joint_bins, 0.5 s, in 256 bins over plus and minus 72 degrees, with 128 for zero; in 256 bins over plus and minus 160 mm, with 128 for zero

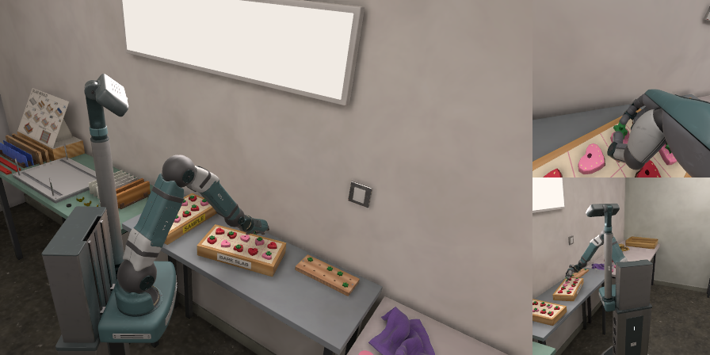R joints -45 24 121 -11 45, 436 427 97, -9 50 -86, 98 19 0, 7, tips 17 31 107, 18 61 109, 6 45 64. Torso joints 594. Camera 366 -966 1081, 6 89 -46, 100 -4 6

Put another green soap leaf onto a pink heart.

121 132 131 120 130 0 128 128 128 128 128 128 128 128 128 128
